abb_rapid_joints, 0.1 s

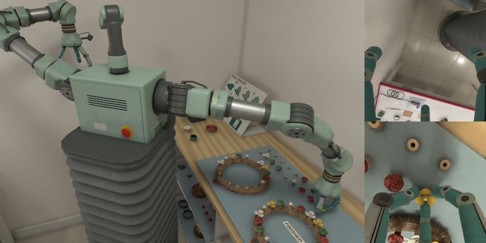R joints 72 87 -132 55 -59 51 -101, 193 -754 858, 0 0 -100, -79 -61 0, 23, tips 0 -19 147, 18 10 147, -17 10 147. L joints 16 123 9 122 -87 115 -97, 263 398 1318, 0 0 -100, 0 -100 0, 142, tips 0 82 147, 71 -41 147, -71 -41 147. Torso joints 490. Base. Camera -695 -488 1657, 83 30 -48, 34 -94 -1
T_ROB_R: MoveAbsJ [71.8,86.5,-132.0,55.3,-59.4,50.7,-101.4], vmax, fine, tool0;
T_ROB_R: g_MoveTo 23.4;
T_ROB_R: Set_thumb [0.0,-19.1,147.0];
T_ROB_R: Set_index [17.5,10.1,147.2];
T_ROB_R: Set_middle [-17.1,10.0,147.0];
T_ROB_L: MoveAbsJ [16.1,122.9,8.7,121.6,-87.2,114.7,-97.2], vmax, fine, tool0;
T_ROB_L: g_MoveTo 142.1;
T_ROB_L: Set_thumb [0.0,82.0,146.6];
T_ROB_L: Set_index [71.1,-41.0,146.5];
T_ROB_L: Set_middle [-71.1,-41.0,146.5];
Set_torso [489.9];
Set_base [0.0,0.0,0.0];

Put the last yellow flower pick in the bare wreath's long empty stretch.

T_ROB_R: g_MoveTo 15.0;
T_ROB_R: Set_thumb [0.0,-15.1,146.1];
T_ROB_R: Set_index [12.5,7.1,145.2];
T_ROB_R: Set_middle [-12.1,7.0,145.0];
Set_base [-0.1,-0.1,0.0];
